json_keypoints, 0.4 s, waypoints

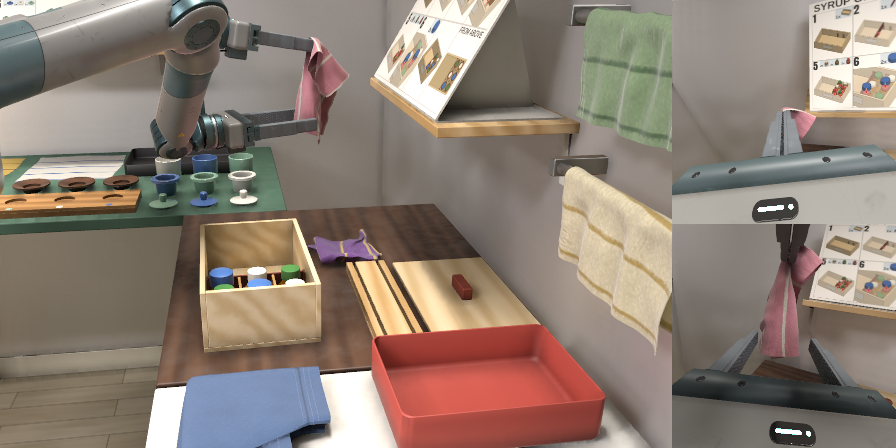R 664 217 248, 97 23 4, 23 -97 0, 95. L 681 234 393, 96 22 -18, 22 -97 0, 2. Base. Camera 476 -1122 532, 18 92 -35, 98 -19 0
{"right": {"points": [547.3, 190.4, 243.8, 651.1, 273.5, 248.3, 677.1, 161.4, 248.3]}, "left": {"points": [565.9, 208.0, 414.4, 683.4, 223.7, 393.0, 678.6, 244.8, 393.0]}, "base": [0.0, 0.0, 0.000]}

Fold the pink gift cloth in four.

{"right": {"points": [551.5, 190.8, 244.2, 656.5, 269.1, 248.6, 680.2, 166.8, 248.5]}, "left": {"points": [565.9, 207.9, 414.2, 683.3, 224.5, 392.8, 678.8, 244.0, 392.8]}}
